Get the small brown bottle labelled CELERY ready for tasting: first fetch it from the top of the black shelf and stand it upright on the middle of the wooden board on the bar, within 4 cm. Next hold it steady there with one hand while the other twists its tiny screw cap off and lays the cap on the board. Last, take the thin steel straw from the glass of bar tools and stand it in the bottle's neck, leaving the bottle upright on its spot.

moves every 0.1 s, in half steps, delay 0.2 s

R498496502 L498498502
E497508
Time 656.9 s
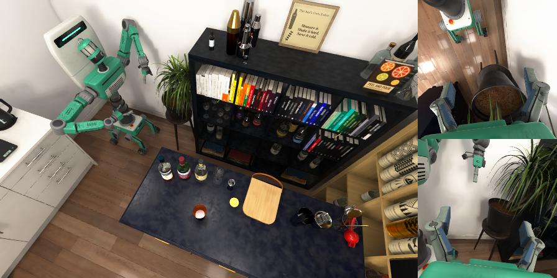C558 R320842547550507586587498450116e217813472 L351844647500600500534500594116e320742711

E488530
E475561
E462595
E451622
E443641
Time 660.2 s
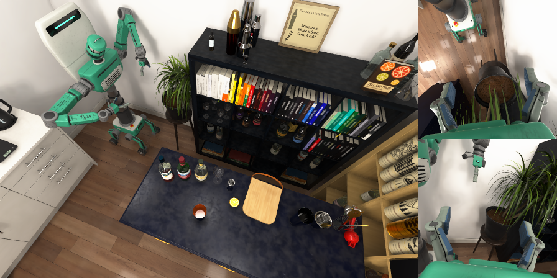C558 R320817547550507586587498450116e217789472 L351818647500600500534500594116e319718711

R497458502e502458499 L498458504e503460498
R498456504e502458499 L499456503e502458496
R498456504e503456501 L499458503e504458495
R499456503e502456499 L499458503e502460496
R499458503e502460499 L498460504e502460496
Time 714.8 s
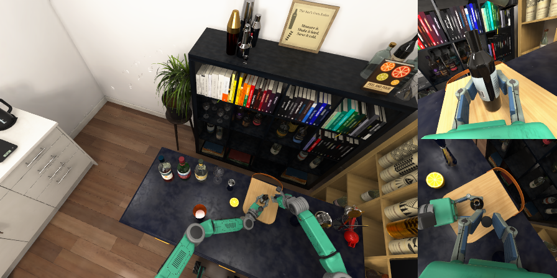C558 R607801336482586547594500535020e641754229 L599827343567509573574500432029e485792281

R508572493498540501500
R501582497500532500500e486538517
R498586496500530500500e482546521
R498584496500528500500e477542521
R496568497500520500500e481538515
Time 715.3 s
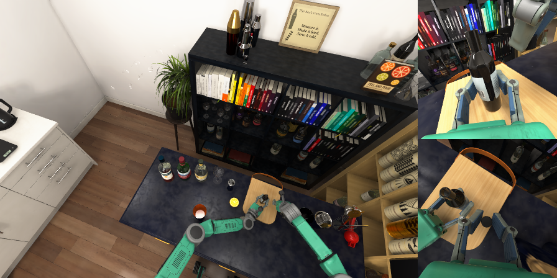C558 R613817333504587550600500492020e642757228 L599827343568509573574500432029e485792280

R496548497502510499500
R496536497500504500500
R498528496
R496518497
R499510498502500499512
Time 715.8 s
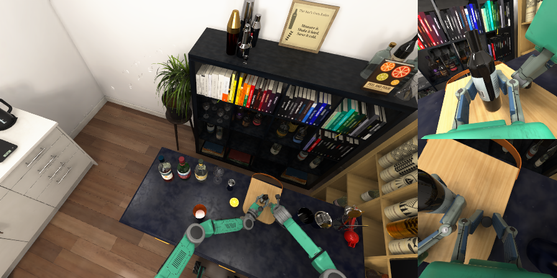C558 R613833333511587549597500477020e639765231 L599827343568509573574500432029e485792280

hold
hold
hold
hold
hold
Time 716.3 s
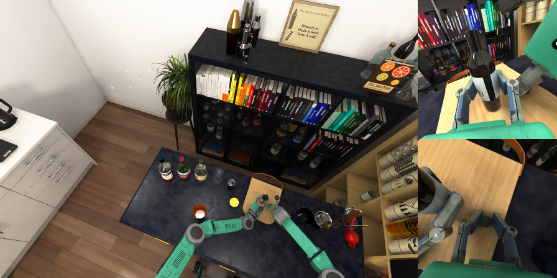C558 R613837333511586549597500477023e639767231 L599827343568509573574500432029e485792280

hold
hold
R497478495
R496454493
R493424490
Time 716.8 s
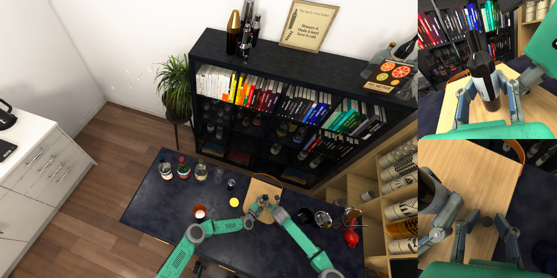C558 R613837333511586549597500477032e639767231 L599827343568509573574500432029e485792280

R492408489
R493396488
R496396484500502500500
R502400478503508501500e515462481
R512402471508514502500
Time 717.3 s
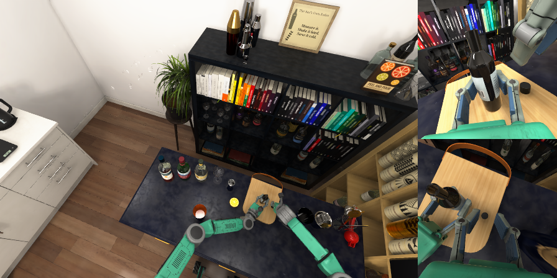C558 R613816331512586549597500477032e642756228 L599827343568509573574500432029e485792280

R523404462514522504500
R533410457516526505497
R544422455516526505500
R555436454515524506500
R569456455512522505500
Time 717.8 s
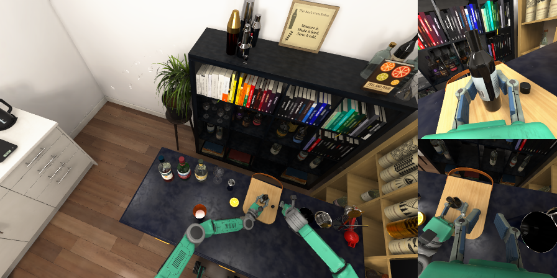C558 R619791322518581556592507461032e650745219 L599827343568509573574500432029e485792280

R582474458511520503500
R592488459510516501500e538522440
R596494459508514502500
R601498459508516502500
R599496460511516503500
